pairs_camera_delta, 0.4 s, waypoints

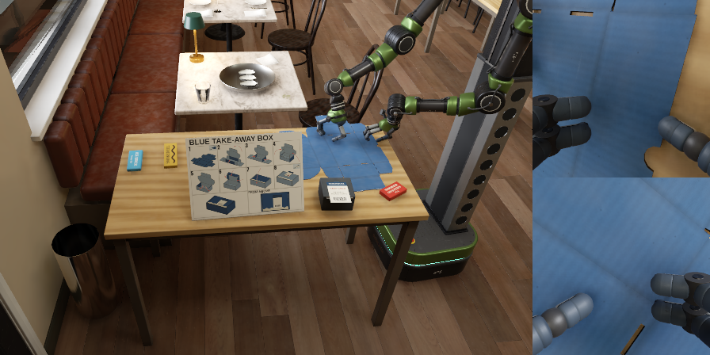R 281 -180 2026, -31 80 51, -77 -53 36, 43, tips 0 -30 129, 12 30 130, -12 30 131. L 476 -171 2010, -54 51 67, 82 16 54, 50, tips 0 37 130, 12 -30 130, -12 -30 130. Base. Camera 1173, 3 -76 -65

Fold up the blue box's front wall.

R: position x=+5 y=+11 z=+12 rotation rx=+1.3 ry=-0.3 rz=+0.4 grip=+17 thumb thumb_x=+0 thumb_y=-17 thumb_z=+7 index index_x=+0 index_y=+0 index_z=+0 middle middle_x=+0 middle_y=+0 middle_z=+0 | L: position x=-10 y=-5 z=-6 rotation rx=+0.7 ry=+0.0 rz=+0.1 grip=-15 thumb thumb_x=+0 thumb_y=-12 thumb_z=+0 index index_x=+0 index_y=+0 index_z=+0 middle middle_x=+0 middle_y=+0 middle_z=+0 | base forward=+0 left=+0 turn_left=+0.0
